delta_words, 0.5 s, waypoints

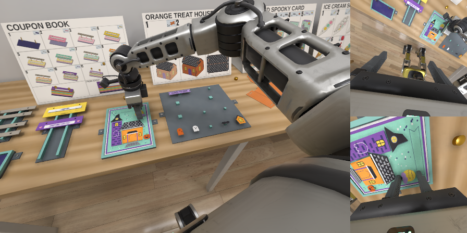R -140 390 374, 0 100 0, -23 0 97, 42. L -306 -47 127, 0 100 0, 89 0 46, 110. Base. Head -27 48. Camera 406, 0 75 67, 100 0 0

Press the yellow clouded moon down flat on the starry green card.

R up 8 close 1 L right 0 B500500500
